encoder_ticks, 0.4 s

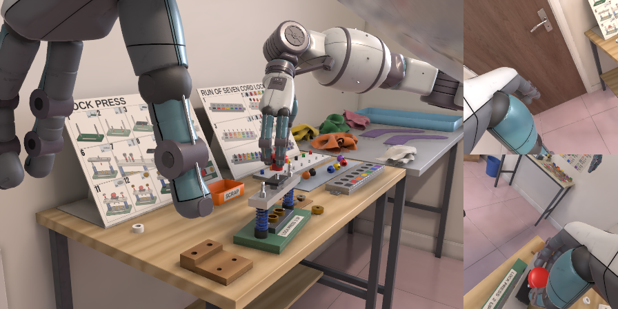R joints 128 53 -79 98 121 -79 -53, 713 -183 173, 1 -1 -100, -14 99 -1, 34, tips 22 31 153, 33 86 154, 8 85 154. L joints 132 85 -62 123 86 -88 37, 598 428 306, 0 0 -100, -100 0 0, 119, tips 22 14 152, 30 -130 154, 6 -130 154. Torso joints 268. Base. Camera 396 625 387, 45 -86 -24, -88 -47 2
3499,2652,1151,3160,3424,1150,1442,34,22,31,153,33,86,154,8,85,154,3546,3016,1342,3442,3022,1046,2468,119,22,14,152,30,-130,154,6,-130,154,268,0,0,2048

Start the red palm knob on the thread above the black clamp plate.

3496,2653,1151,3158,3426,1149,1442,20,22,48,149,32,78,152,8,76,151,3546,3016,1342,3442,3022,1046,2468,119,22,14,152,30,-130,154,6,-130,154,268,0,0,2048
